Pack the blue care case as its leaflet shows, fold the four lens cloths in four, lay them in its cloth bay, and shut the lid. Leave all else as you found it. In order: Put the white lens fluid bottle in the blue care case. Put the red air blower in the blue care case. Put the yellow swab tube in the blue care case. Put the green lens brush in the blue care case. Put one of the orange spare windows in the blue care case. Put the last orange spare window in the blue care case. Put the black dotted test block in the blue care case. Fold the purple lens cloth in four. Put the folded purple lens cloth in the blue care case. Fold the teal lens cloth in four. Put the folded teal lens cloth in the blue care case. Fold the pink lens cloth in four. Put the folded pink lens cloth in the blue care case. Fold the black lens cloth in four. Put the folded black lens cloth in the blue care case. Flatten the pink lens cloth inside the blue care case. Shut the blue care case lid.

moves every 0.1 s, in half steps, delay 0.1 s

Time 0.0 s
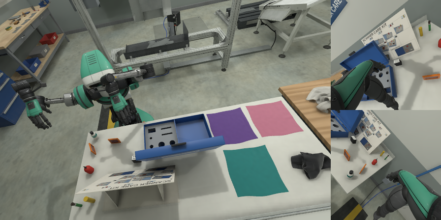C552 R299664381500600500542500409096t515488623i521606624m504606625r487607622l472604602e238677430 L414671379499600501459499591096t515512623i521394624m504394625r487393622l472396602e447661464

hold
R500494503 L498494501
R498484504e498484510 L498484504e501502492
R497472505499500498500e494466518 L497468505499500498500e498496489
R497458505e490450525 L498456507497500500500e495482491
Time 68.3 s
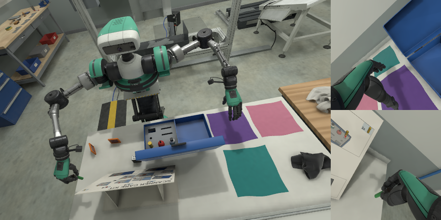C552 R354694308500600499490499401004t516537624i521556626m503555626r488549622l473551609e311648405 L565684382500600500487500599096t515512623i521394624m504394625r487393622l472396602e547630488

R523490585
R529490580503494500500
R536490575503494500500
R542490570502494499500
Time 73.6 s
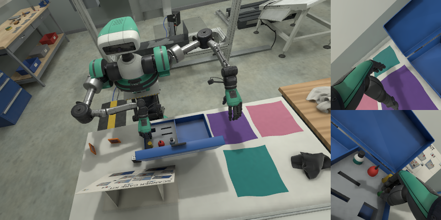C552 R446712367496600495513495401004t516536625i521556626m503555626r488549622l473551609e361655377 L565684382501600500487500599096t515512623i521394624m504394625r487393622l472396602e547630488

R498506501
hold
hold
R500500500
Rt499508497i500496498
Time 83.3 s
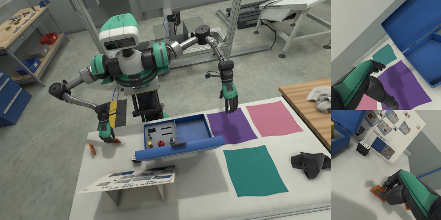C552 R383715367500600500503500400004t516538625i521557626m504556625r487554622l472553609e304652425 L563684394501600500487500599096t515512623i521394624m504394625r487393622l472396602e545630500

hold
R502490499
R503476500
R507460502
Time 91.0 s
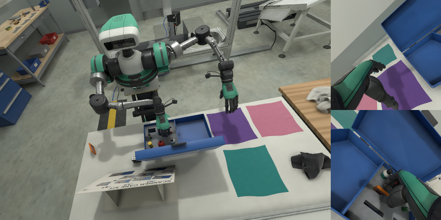C552 R474714373498600499523500403023t515528625i521566626m504566626r488566622l472567609e384654390 L563684394501600500487500599096t515512623i521394624m504394625r487393622l472396602e545631500

hold
Rl500501500
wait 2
R500486500
R500470500
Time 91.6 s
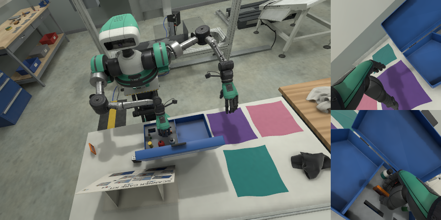C552 R474713373498600499523500403024t515527624i521566626m504566626r487567622l472569609e384653390 L563684394501600500487500599096t515512623i521394624m504394625r487393622l472396602e545631500

R500452500
R497442500
R486436499501502502500e487478498
R468442496501506502500
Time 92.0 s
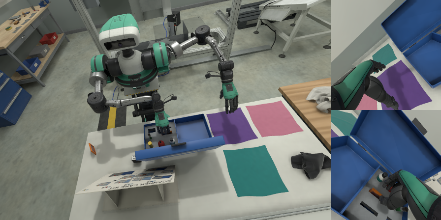C552 R473702373497600499523500403024t515527624i521566626m504566626r488567622l472569609e382649389 L564684394500600500487500599096t515512623i521394624m504394625r487393622l472396602e545630500

R438460493502512499500
R413482488500518497500
R399492487502520499500
R397496488500520500500
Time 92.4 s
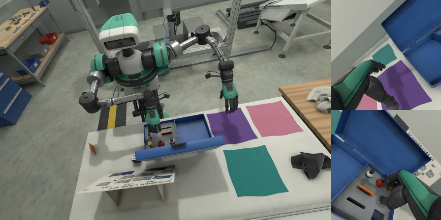C552 R457697371498600500512500401024t515527624i521566626m504566626r488567622l472569609e369646388 L563684394500600500487500599096t515512623i521394624m504394625r487393622l472396602e545630500

R399496487500520500500
R399496487500520500500
R399494487502520499500
R397496488502522499500
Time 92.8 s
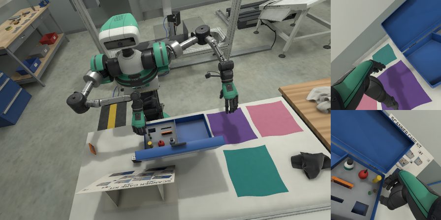C552 R437696368500600500498500400024t515527624i521566626m504566626r488567622l472569609e351646390 L564684394500600500487500599096t515512623i521394624m504394625r487393622l472396602e545630500

R396498487500522500500
R398498485500522500500
R399500487501526502500
R399500487501530502500
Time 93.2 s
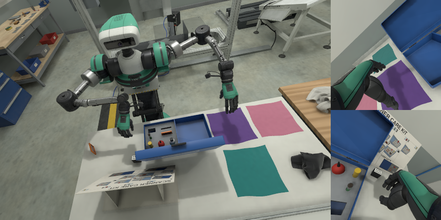C552 R416695365500600500482500402024t515527624i521566626m504566626r488567622l472569609e334646396 L563684394500600500487500599096t515512623i521394624m504394625r487393622l472396602e545630500

R399502487501532502500
R399504484500532500500
R399504484500532500500
R398504485500532503500
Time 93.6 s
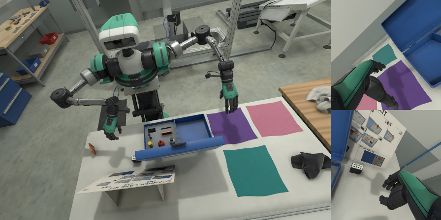C552 R395696361500600500460500408024t515527624i521566626m504566626r488567622l472569609e321646405 L563684394500600500487500599096t515512623i521394624m504394625r487393622l472396602e545630500

R398504485500532503500
R398504485500532500500
R399504484500532500500
R399504487500532500500
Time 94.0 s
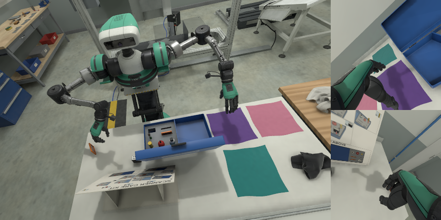C552 R374697358500600500440500420024t515527624i521566626m504566626r488567622l472569609e311646415 L563684394500600500487500599096t515512623i521394624m504394625r487393622l472396602e545630500

R400504485498532501500
R403504486498532501500
R412506486501530502500
R423510490501526502500
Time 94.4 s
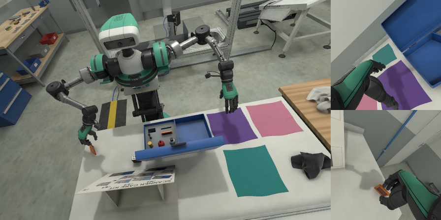C552 R355698355500600500424500435024t515527624i521566626m504566626r488567622l472569609e305647423 L563684394500600500487500599096t515512623i521394624m504394625r487393622l472396602e545630500

R445520492500518500500
R468532496
R486538499498502501500
R494538500
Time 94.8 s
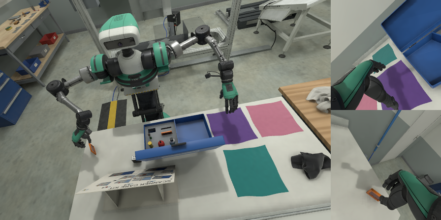C552 R347704354500600500419500441024t515527624i521566626m504566626r488567622l472569609e304648426 L563684394501600500487500599096t515512623i521394624m504394625r487393622l472396602e545630500

R500532500
R500522500
R500512500
R500504500
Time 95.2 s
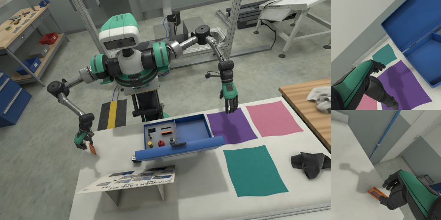C552 R346709354500600500419499441024t515527624i521566626m504566626r488567622l472569609e304649426 L563684394501600500487500599096t515512623i521394624m504394625r487393622l472396602e545630500

hold
hold
R502506499
R502514499
R500520500
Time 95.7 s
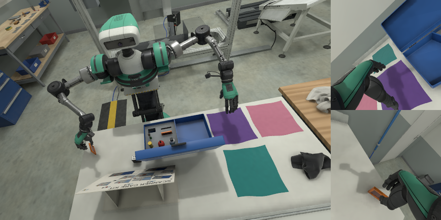C552 R347710353500600500419499441024t515527624i521566626m504566626r488567622l472569609e304650425 L563684394501600500487500599096t515512623i521394624m504394625r487393622l472396602e545630500

R500522500
R500520500
R500514500
hold
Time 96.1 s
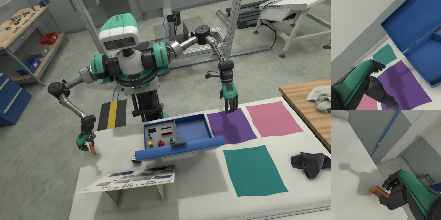C552 R347714353500600500419500441024t515527624i521566626m504566626r488567622l472569609e304651425 L563684394501600500487500599096t515512623i521394624m504394625r487393622l472396602e545630500

R500502500
hold
hold
Rt500505500i500493499m500494499r500495500l500495500
hold
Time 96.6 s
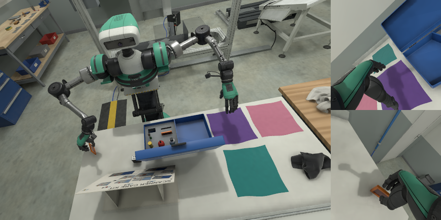C552 R347715353500600500419499441022t515528624i521565626m504565625r487565622l472568609e304651425 L563684394501600500487500599096t515512623i521394624m504394625r487393622l472396602e545630500

Ri500494500m500495500r500495500l500495500
Rt500504500i500496500m500496500r500495500l500495500
Rt500504500i500496500m500496500r500495500l500495500
Rt500504500i500495500m500495500r500494500l500495500
